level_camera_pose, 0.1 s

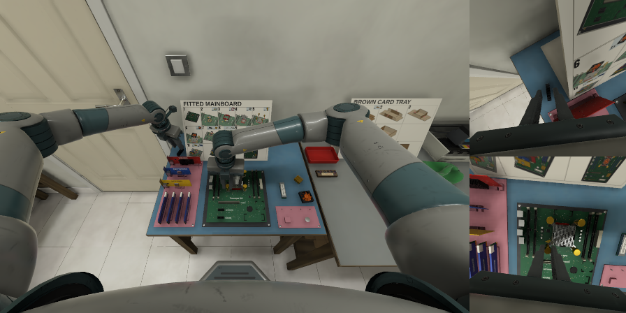R -30 648 348, 0 100 0, 100 0 -7, 17. L -294 665 585, 7 98 20, 94 0 -35, 29. Base. Head 0 52. Camera 722, 0 79 61, 100 0 0
R492662337500600500600500493017 L427666396507598520594500465029 B500500500 E500500

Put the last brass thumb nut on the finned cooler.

R492662337500600500574500433011
